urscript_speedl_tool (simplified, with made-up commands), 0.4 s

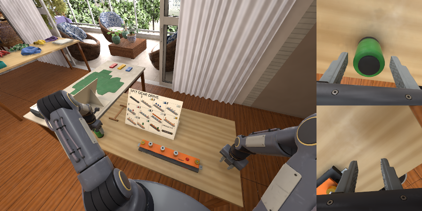R 374 696 238, 0 100 0, 57 0 -82, 37. L -443 753 486, 0 100 0, 96 0 -29, 68. Base. Camera 1596, 0 71 71, 100 0 0

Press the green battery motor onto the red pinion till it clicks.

right: speedl(in_tool([0.000, 0.000, 0.000, 0.00, 0.00, 0.00]), a=5)
right: rq_move(170)
left: speedl(in_tool([0.000, 0.000, 0.061, 0.00, 0.00, 0.00]), a=5)
left: rq_move(97)
set_base([0.000, 0.000, 0.000])
